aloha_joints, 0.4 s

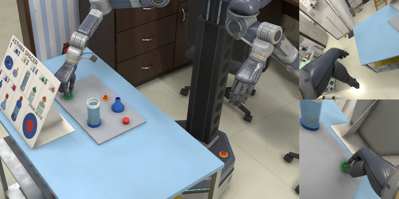R joints 61 71 -95 80 60 -47 21, 587 -320 32, 0 0 -100, 100 9 0, 1, tips 15 35 125, 16 58 126, 6 43 75, -10 40 66, -21 39 60. L joints 87 75 -49 112 78 -98 14, 394 393 275, 0 0 -100, -100 0 0, 96, tips 15 12 123, 21 -106 124, 4 -106 125, -13 -107 122, -28 -104 102. Torso joints 548. Base. Camera 1625 888 1251, -63 -46 -62, -61 79 4
[1.525, 1.305, -0.852, 1.952, 1.369, -1.706, 0.236, 1.00, 0.015, 0.012, 0.123, 0.021, -0.106, 0.124, 0.004, -0.106, 0.125, -0.013, -0.107, 0.122, -0.028, -0.104, 0.102, 1.061, 1.245, -1.649, 1.389, 1.041, -0.825, 0.371, 0.01, 0.015, 0.035, 0.125, 0.016, 0.058, 0.126, 0.006, 0.043, 0.075, -0.010, 0.040, 0.066, -0.021, 0.039, 0.060, 0.548, 0.000, 0.000, 0.000]

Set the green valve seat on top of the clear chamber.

[1.527, 1.300, -0.855, 1.955, 1.365, -1.704, 0.234, 1.00, 0.015, 0.012, 0.123, 0.021, -0.106, 0.124, 0.004, -0.106, 0.125, -0.013, -0.107, 0.122, -0.028, -0.104, 0.102, 1.059, 1.267, -1.654, 1.396, 1.058, -0.828, 0.380, 0.00, 0.016, 0.045, 0.121, 0.018, 0.048, 0.122, 0.006, 0.044, 0.070, -0.010, 0.040, 0.061, -0.020, 0.040, 0.056, 0.550, 0.000, 0.000, 0.000]
